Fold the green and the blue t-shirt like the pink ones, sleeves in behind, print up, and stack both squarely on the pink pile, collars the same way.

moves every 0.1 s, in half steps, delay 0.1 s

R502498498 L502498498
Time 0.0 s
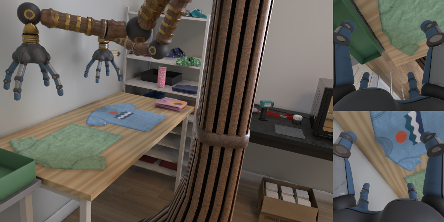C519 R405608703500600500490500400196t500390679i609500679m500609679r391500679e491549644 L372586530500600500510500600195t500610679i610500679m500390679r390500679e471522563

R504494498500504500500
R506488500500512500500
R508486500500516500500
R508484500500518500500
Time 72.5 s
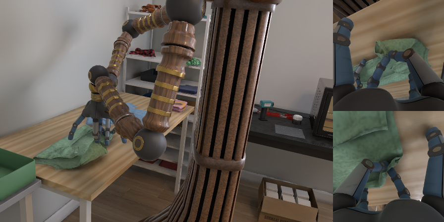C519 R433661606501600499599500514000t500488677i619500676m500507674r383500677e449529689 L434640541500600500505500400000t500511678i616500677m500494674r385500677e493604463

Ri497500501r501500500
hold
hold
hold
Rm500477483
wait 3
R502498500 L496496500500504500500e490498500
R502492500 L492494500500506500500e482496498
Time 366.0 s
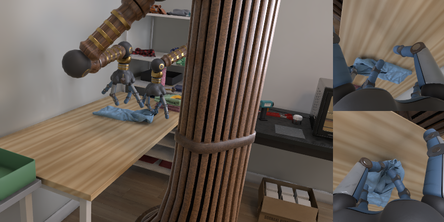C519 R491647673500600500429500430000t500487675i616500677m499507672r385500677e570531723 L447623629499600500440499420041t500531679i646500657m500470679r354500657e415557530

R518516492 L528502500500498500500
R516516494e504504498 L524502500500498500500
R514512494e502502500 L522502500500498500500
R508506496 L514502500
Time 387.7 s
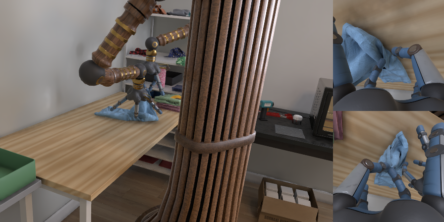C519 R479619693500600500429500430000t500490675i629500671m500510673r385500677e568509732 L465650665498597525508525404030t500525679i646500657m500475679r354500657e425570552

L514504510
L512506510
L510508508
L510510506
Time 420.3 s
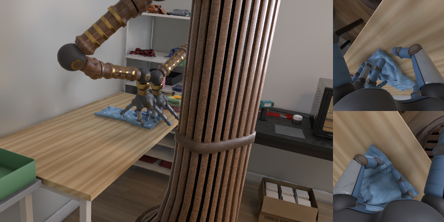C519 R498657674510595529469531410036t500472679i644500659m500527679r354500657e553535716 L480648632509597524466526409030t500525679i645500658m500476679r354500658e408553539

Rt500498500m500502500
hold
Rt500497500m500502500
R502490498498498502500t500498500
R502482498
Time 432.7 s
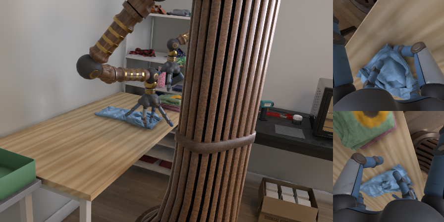C519 R512620722500600500490500400044t500469679i644500659m500532679r354500657e597491737 L485656647502600505465505406044t500532679i644500660m500468679r356500660e419566563

L500512498
L500512500
L500512500
L500510498
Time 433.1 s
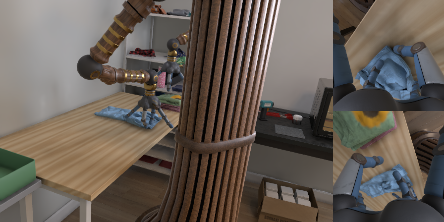C519 R512620722500600500490500400044t500469679i644500659m500532679r354500657e597491737 L485659647502600505465506406044t500532679i644500660m500468679r356500660e419566564

L500508498
L500508498t500499500i502500498m500501500r498500498
L500506498t500497499m500504499
L500504498t500499500m500501500
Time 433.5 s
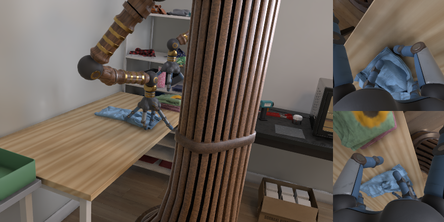C519 R512620722500600500490500400044t500469679i644500659m500532679r354500657e597491737 L485661647502600505465505406043t500532679i643500660m500468679r357500660e420567564

Lt500498499m500503499
Lt500493498i501500499m500510496r499500499
Lt500487494i497500502m500518491r503500502
Lt500484492i494500505m500522488r507500505
Lt500492496i492500506m500512494r509500507
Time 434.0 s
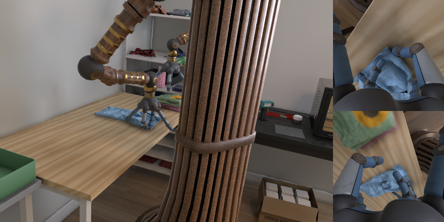C519 R512620722500600500490500400044t500469679i644500659m500532679r354500657e597491737 L485661647502600505465505406032t500526677i642500662m500475677r358500661e420567564

Lt500496499i494500504m500506498
Lt500497500m500504500r502500501
Lt500493497i495500503m500509496
Lt500492496i493500504m500510495r501500500
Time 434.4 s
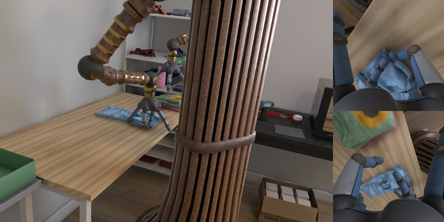C519 R512620722500600500490500400044t500469679i644500659m500532679r354500657e597491737 L485661647502600505465506406004t500515672i632500669m500491669r369500670e420567564

Lt500492498i493500504m500509497r498500499
Lt500495500i493500504m500503501r497500498
Lt500496500i494500503m500502501
Lt500496500m500502502
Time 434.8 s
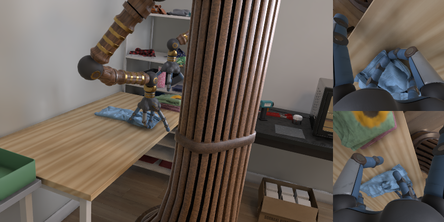C519 R512620722500600500490500400044t500469679i644500659m500532679r354500657e597491737 L485661647502600505465506406000t500513674i624500673m500493671r374500673e420567564

Lt500495499m500502502r495500497
Lt500501503i525500483m500490506r479500484
Lt500496500i523500485m500496502r481500486
Lt500493498i512500492m500502498r490500492
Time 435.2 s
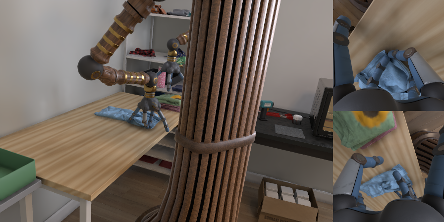C519 R512620722500600500490500400044t500469679i644500659m500532679r354500657e597491737 L485661647502600505465506406000t500512676i620500675m500492674r373500673e420567564

Lt500487493i498500501m500514491r502500502
Lt500483489i493500505m500523484r507500506
Lt500483488i492500506m500524482r508500506
Lt500483488i492500505m500525482r508500506
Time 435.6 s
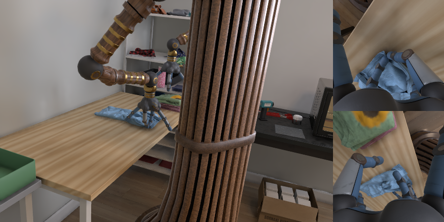C519 R512620722500600500490500400044t500469679i644500659m500532679r354500657e597491737 L485661647502600505465506406000t500508676i636500666m500489675r361500664e420567564

Li492500505
Li493500504r501500501
Li492500505
Li492500504
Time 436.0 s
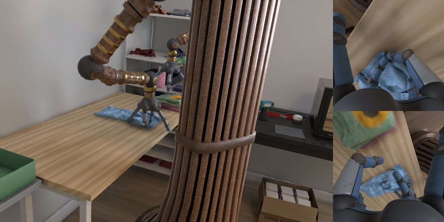C519 R512620722500600500490500400044t500469679i644500659m500532679r354500657e597491737 L485661647502600505465506406000t500508676i627500672m500489675r371500671e420567564

hold
Lr501500500
Li496500501
Lr501500501
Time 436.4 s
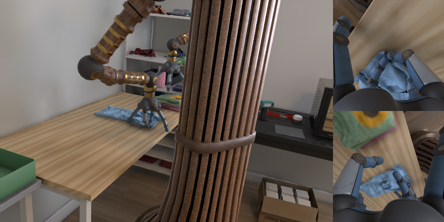C519 R512620722500600500490500400044t500469679i644500659m500532679r354500657e597491737 L485661647502600505465506406000t500508676i619500676m500489675r371500671e420567564

Lr505500503
hold
Lr502500501
Lr502500501
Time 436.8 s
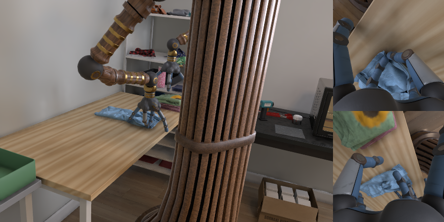C519 R512620722500600500490500400044t500469679i644500659m500532679r354500657e597491737 L485661647502600505465506406000t500508676i615500677m501489675r375500673e420567564

Lr502500501
hold
Lr502500501
Lr502500501
hold
Lr502500501
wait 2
Lr501500500
Lt500483489m499524483
L500498500506500498500t500487491m499520487r502500500
L500496502516500494500t500488493m499517489r503500501
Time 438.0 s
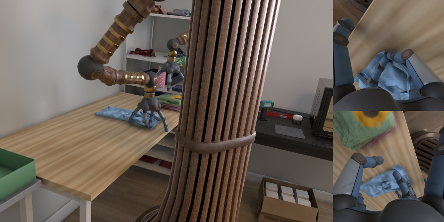C519 R512620722500600500490500400044t500469679i644500659m500532679r354500657e597491737 L485661647502600506465506407000t500508676i615500677m501489675r380500675e420567564

L500496500520500492500t500491494i505500498m499514491r498500499
L500496500522500492500t500499499i517500491m499506498r486500492
L500496500520500492500t500509502i528500483m499495502r477500486
L500496498518500492500t500509503i522500486m499495504r477500484
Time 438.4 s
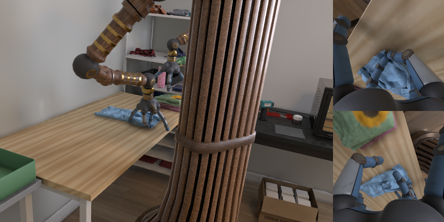C519 R512620722500600500490500400044t500469679i644500659m500532679r354500657e597491737 L485660648507598520466522409000t500509676i625500672m501489676r375500672e417564556

L504496498514500494500t500514503i516500488m499488504r484500488
L502496502512500496500t500505501m500495502
L502496502t500506500m500493500
L502498502m500496500
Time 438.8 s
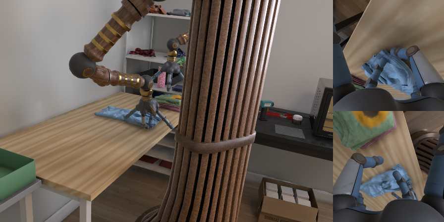C519 R512620722500600500490500400044t500469679i644500659m500532679r354500657e597491737 L485660649511595530467532411020t500521679i644500659m500481679r355500658e415562550

L502500504494500502500
L502502504482500506500
L502502504476500510500
L504502504474500510500
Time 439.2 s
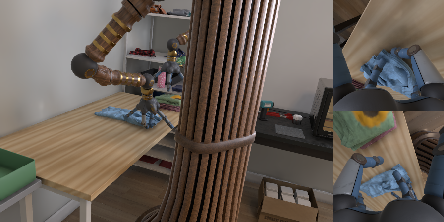C519 R512620722500600500490500400044t500469679i644500659m500532679r354500657e597491737 L485660650508597522466524409026t500523679i646500658m500477679r354500658e416564554

L504504504476500510500
L504504504478500510500
L502502500486500506500
L502500498494500502500t500499500m500501500
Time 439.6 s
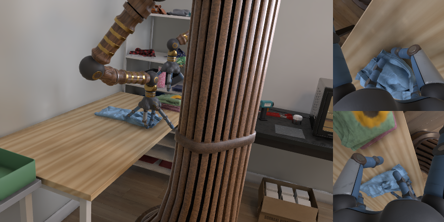C519 R512620722500600500490500400044t500469679i644500659m500532679r354500657e597491737 L485661650502600506465506406026t500523679i646500658m500477679r354500658e421568566

Lt500498499m500503499
L500500500t500499500m500500501
L500500502t500499500m500501500
L502500502t500494497i496500503m500509495r502500502
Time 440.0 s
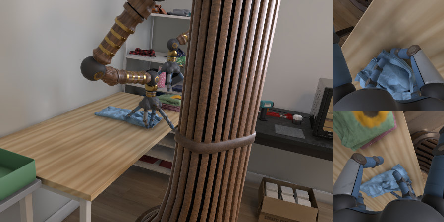C519 R512620722500600500490500400044t500469679i644500659m500532679r354500657e597491737 L486661650502600503465504406023t500522678i646500658m500479678r354500658e422568567

L502500502t500498500i501500500m500502500r500500499
L502498502t500499499i501500500m500502499r501500500
L502498502t500494497i497500502m500509495r502500502
L502498502t500484491i492500506m500522486r503500503
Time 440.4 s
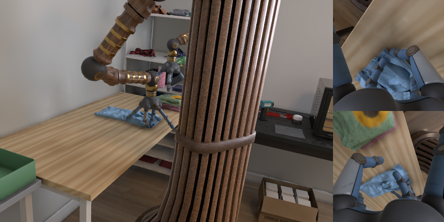C519 R512620722500600500490500400044t500469679i644500659m500532679r354500657e597491737 L486661651502600503465504406016t500519677i646500657m500483677r358500661e422568568

L502498502t500481489i490500508m500527482r506500504
L502498502t500487492i493500505m500518488r508500506e508506500
Li497500502r508500506
Lt500488492i499500501m500516489r508500505
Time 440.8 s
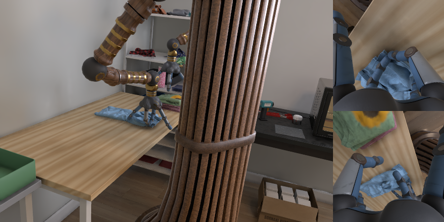C519 R512620722500600500490500400044t500469679i644500659m500532679r354500657e597491737 L486661652502600503465504406000t500512674i630500670m500495670r365500666e423569568

Lt500487492i501500499r508500505
Lr507500504
Li501500499r508500504
L500500500t500486491m500515489r507500504
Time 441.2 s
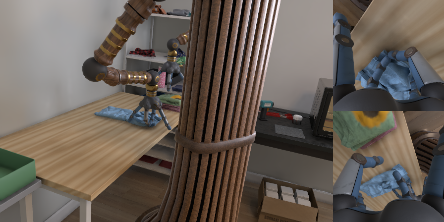C519 R512620722500600500490500400044t500469679i644500659m500532679r354500657e597491737 L486661652502600503465504406000t500512675i626500673m500496670r373500672e424569568

Lr507500504
Lm500516489r506500503
Lr504500502
hold
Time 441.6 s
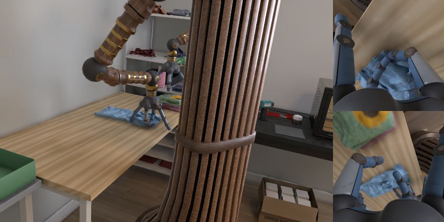C519 R512620722500600500490500400044t500469679i644500659m500532679r354500657e597491737 L486661652502600503465504406000t500512675i624500674m500496671r382500676e424569568

Lt500485491r502500501
hold
Lt500485490
Lt500485490m500517488
hold
hold
Lt500485490
Lm500516488
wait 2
L502494498
L500490496t500488493m500514491
L500488496t500490494m500511493
